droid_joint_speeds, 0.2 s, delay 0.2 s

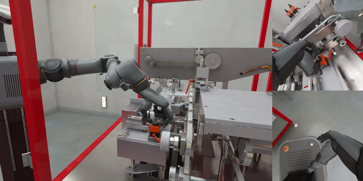R joints -31 6 -14 69 32 -33 25, 128 -177 481, -32 65 -69, 65 -38 -65, 96, tips 17 -13 122, 29 106 124, 6 107 125, -18 107 121. L joints 49 91 -51 100 59 -77 79, 596 520 1094, -2 1 -100, -61 -79 0, 15, tips 16 -24 107, 26 -68 109, 6 -43 70, -13 -41 61. Torso joints 702. Camera 1084 182 1356, -86 45 -23, 46 89 1

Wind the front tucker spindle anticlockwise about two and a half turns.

[0.00, 0.00, 0.00, 0.01, 0.00, -0.01, 0.00, 0.00, 0.000, 0.000, 0.000, 0.000, 0.000, 0.000, 0.000, 0.000, 0.000, 0.000, 0.000, 0.000, 0.14, 0.10, -0.07, -0.39, 1.41, 0.67, -2.51, 0.85, 0.000, 0.000, 0.000, 0.000, 0.000, 0.000, 0.000, 0.000, 0.000, 0.000, 0.000, 0.000, -0.002]
